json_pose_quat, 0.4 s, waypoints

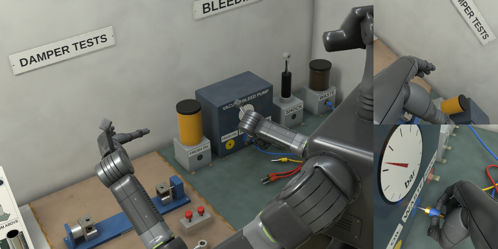R 526 -396 37, 47 -6 -88, -37 -92 -14, 2, tips 17 35 106, 18 59 108, 7 46 62, -10 44 55, -22 42 50. L 588 141 387, 14 -97 -17, -96 -18 21, 96, tips 15 12 123, 21 -106 124, 4 -106 125, -13 -107 122, -28 -104 102. Base. Camera -274 889 1124, 55 -63 -54, -79 -61 -8
{"right": {"position": [0.526, -0.396, 0.037], "rotation": [0.021, -0.950, 0.198, -0.242], "gripper": 0.002, "thumb": [0.017, 0.035, 0.106], "index": [0.018, 0.059, 0.108], "middle": [0.007, 0.046, 0.062], "ring": [-0.010, 0.044, 0.055], "little": [-0.022, 0.042, 0.050]}, "left": {"position": [0.588, 0.141, 0.387], "rotation": [0.470, 0.629, -0.437, 0.439], "gripper": 0.096, "thumb": [0.015, 0.012, 0.123], "index": [0.021, -0.106, 0.124], "middle": [0.004, -0.106, 0.125], "ring": [-0.013, -0.107, 0.122], "little": [-0.028, -0.104, 0.102]}, "base": [0.000, 0.000, 0.000]}

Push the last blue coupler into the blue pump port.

{"right": {"position": [0.539, -0.401, 0.039], "rotation": [0.016, -0.946, 0.210, -0.246], "gripper": 0.000, "thumb": [0.022, 0.061, 0.088], "index": [0.025, 0.033, 0.085], "middle": [0.007, 0.045, 0.063], "ring": [-0.010, 0.043, 0.055], "little": [-0.021, 0.042, 0.051]}, "left": {"position": [0.588, 0.142, 0.387]}}
